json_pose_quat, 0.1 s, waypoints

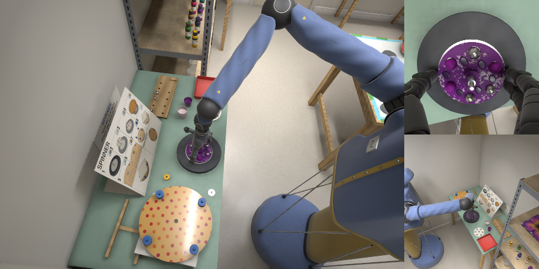R 756 10 42, 0 0 -100, -9 -100 0, 133, tips 0 -78 176, 15 77 178, -15 78 178. Base. Camera 599 550 1114, 14 -50 -85, -93 -37 6
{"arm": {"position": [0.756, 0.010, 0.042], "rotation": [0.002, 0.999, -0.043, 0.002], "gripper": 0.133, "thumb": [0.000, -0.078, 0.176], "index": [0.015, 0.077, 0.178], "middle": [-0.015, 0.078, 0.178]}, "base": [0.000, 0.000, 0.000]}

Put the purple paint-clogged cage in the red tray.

{"arm": {"position": [0.755, 0.009, 0.039], "rotation": [0.001, 0.999, -0.043, 0.002], "gripper": 0.112, "thumb": [0.000, -0.070, 0.176], "index": [0.015, 0.065, 0.178], "middle": [-0.015, 0.066, 0.178]}, "base": [0.000, 0.000, -0.001]}
